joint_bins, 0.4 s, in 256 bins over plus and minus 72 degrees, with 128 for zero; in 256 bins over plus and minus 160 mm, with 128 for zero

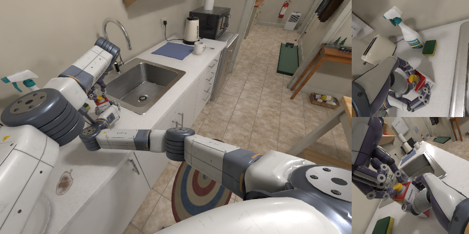R joints 56 -11 -75 55 -29 -83 173, 716 98 999, 92 29 -25, 30 -95 0, 48, tips 15 12 124, 21 74 126, 4 75 125, -12 75 121, -26 71 109. L joints 90 -12 -83 17 48 -104 106, 717 103 1058, 0 0 -100, -13 -99 0, 19, tips 16 -29 124, 24 -63 125, 6 -64 124, -10 -43 56, -22 -41 51. Torso joints 744. Base. Camera 122 -31 1455, 63 -26 -73, -39 -92 0

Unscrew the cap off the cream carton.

128 128 128 128 128 128 128 88 128 128 128 128 128 128 128 128 128 128 128 128 128 128 128 129 128 128 129 128 127 128 12 128 128 128 128 128 128 128 128 128 128 128 128 128 128 128 128 128 128 128
